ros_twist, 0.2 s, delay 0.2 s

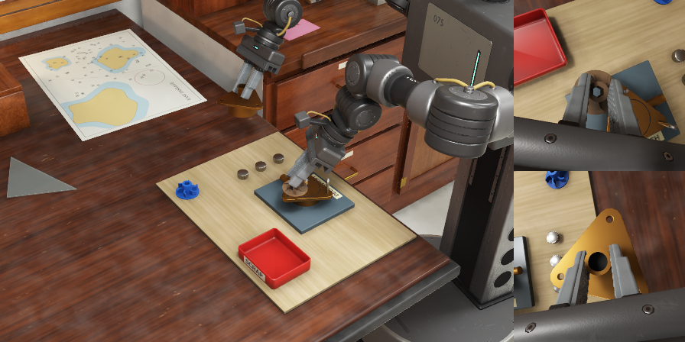R 531 -245 163, 55 12 -83, 20 -98 -1, 23. L 555 64 134, 50 -23 -83, -41 -91 0, 20. Base. Camera 1146 1081 1065, -35 -71 -62, -90 44 1

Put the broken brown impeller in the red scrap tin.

right_twist: {linear: {x: 0.000, y: 0.000, z: 0.000}, angular: {x: 0.00, y: 0.00, z: 0.00}}
right_gripper: {position: 0.000}
left_twist: {linear: {x: 0.136, y: 0.123, z: -0.072}, angular: {x: -0.01, y: 0.03, z: 0.36}}
left_gripper: {position: 0.000}
cmd_vel: {linear: {x: 0.000, y: 0.000}, angular: {z: 0.00}}
